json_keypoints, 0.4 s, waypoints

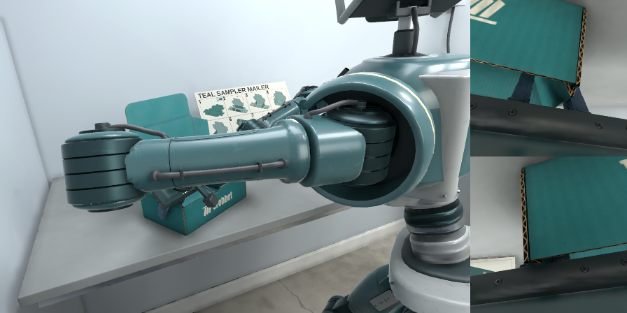R 487 -59 28, 56 -4 -83, 9 100 1, 9. L 500 164 45, 57 -13 -81, 13 99 -6, 36. Base. Camera -53 646 421, 54 -77 -33, -83 -56 -7
{"right": {"points": [419.6, -53.5, 127.7, 485.6, -73.2, 28.3, 488.2, -43.9, 28.6]}, "left": {"points": [431.3, 179.1, 142.2, 504.0, 191.5, 43.4, 496.5, 136.2, 46.9]}, "base": [0.0, 0.0, 0.000]}

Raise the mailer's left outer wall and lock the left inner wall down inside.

{"right": {"points": [418.6, -53.7, 109.9, 488.0, -73.8, 13.2, 490.6, -46.8, 13.2]}, "left": {"points": [433.7, 180.9, 134.8, 505.1, 192.2, 37.1, 501.0, 153.0, 37.5]}, "base": [0.0, -0.1, 0.000]}
